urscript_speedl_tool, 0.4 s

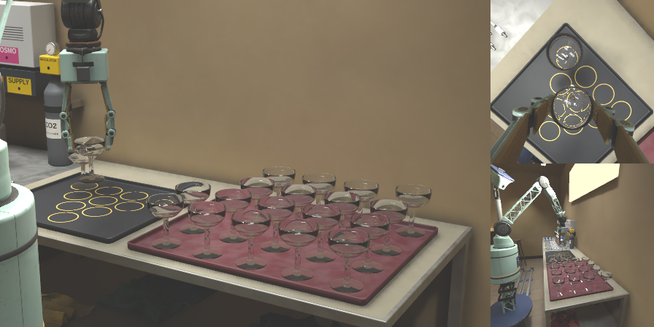R -410 516 2057, 2 100 -1, 99 -1 10, 83. Base. Camera 1459, 0 27 96, 100 -1 0

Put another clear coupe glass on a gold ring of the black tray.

speedl(in_tool([0.048, -0.087, 0.046, 0.00, 0.00, 0.00]), a=5)
rq_move(145)
set_base([0.000, 0.000, 0.000])
